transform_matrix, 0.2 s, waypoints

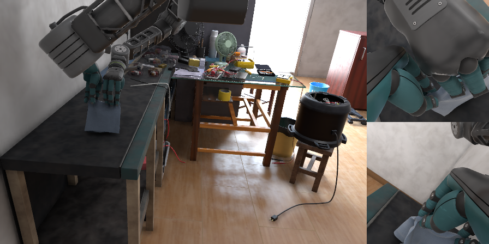R 291 -34 733, -1 47 -88, -2 88 47, 0, tips 14 39 125, 22 51 126, 4 51 126, -13 47 122. L 369 -39 731, -2 47 -88, -3 88 47, 0, tips 17 -34 124, 22 -48 125, 6 -46 125, -12 -47 121. Base. Camera 57 886 1097, -1 -91 -42, -100 -2 6
right matrix: -1.000 -0.024 -0.011 0.291 -0.026 0.882 0.470 -0.034 -0.002 0.470 -0.882 0.733; gripper: 0.000; thumb: 0.014 0.039 0.125; index: 0.022 0.051 0.126; middle: 0.004 0.051 0.126; ring: -0.013 0.047 0.122
left matrix: -1.000 -0.025 -0.016 0.369 -0.030 0.880 0.474 -0.039 0.002 0.474 -0.881 0.731; gripper: 0.000; thumb: 0.017 -0.034 0.124; index: 0.022 -0.048 0.125; middle: 0.006 -0.046 0.125; ring: -0.012 -0.047 0.121
base: 0.000 0.000 0.000

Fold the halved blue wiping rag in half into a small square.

right matrix: -1.000 -0.025 -0.013 0.291 -0.028 0.883 0.469 -0.059 0.000 0.469 -0.883 0.708; thumb: 0.018 0.068 0.112; index: 0.019 0.032 0.117; middle: 0.005 0.041 0.120
left matrix: -1.000 -0.025 -0.012 0.371 -0.027 0.883 0.468 -0.065 -0.001 0.469 -0.883 0.708; thumb: 0.019 -0.060 0.114; index: 0.019 -0.032 0.117; middle: 0.005 -0.038 0.120
